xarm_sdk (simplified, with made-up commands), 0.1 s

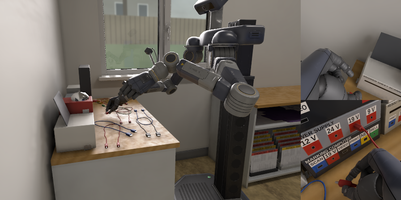R 635 -141 804, 49 54 -68, 74 -67 -1, 1, tips 16 35 124, 16 57 126, 7 44 68, -10 40 60, -21 40 54. L 528 268 997, 56 -47 -69, -65 -76 -1, 18, tips 15 -24 124, 16 -70 125, 6 -43 75, -10 -40 66, -22 -39 60. Base. Camera 518 1121 1175, -11 -97 -23, -99 12 0
right.set_servo_cartesian([634.9, -141.0, 803.7, -179.5, -46.8, 47.6])
right.set_gripper_position(7)
right.move_thumb(15.7, 34.8, 124.3)
right.move_index(16.2, 57.5, 125.5)
right.move_middle(6.6, 43.8, 67.8)
right.move_ring(-9.7, 40.2, 60.3)
right.move_little(-21.1, 39.6, 54.3)
left.set_servo_cartesian([528.4, 267.6, 996.7, -179.3, -46.7, -40.9])
left.set_gripper_position(160)
left.move_thumb(15.1, -23.6, 124.0)
left.move_index(15.5, -70.0, 125.0)
left.move_middle(6.2, -43.4, 74.6)
left.move_ring(-10.0, -40.0, 66.3)
left.move_little(-21.6, -39.0, 59.9)
base.move(0.0, 0.0, 0.0)

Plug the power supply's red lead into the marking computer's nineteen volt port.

right.set_servo_cartesian([608.3, -147.9, 826.2, -179.5, -46.7, 36.6])
right.set_gripper_position(0)
right.move_thumb(16.7, 48.8, 120.3)
right.move_index(18.2, 43.5, 120.5)
right.move_middle(6.6, 43.8, 65.7)
right.move_ring(-9.7, 41.3, 57.3)
right.move_little(-21.1, 40.6, 52.3)
left.set_servo_cartesian([528.0, 267.8, 997.0, -179.3, -46.7, -40.9])
left.set_gripper_position(163)
left.move_thumb(15.2, -23.4, 124.0)
left.move_index(15.3, -70.1, 125.0)
left.move_middle(6.2, -43.4, 74.7)
left.move_ring(-10.2, -39.9, 65.7)
left.move_little(-21.4, -39.0, 60.0)
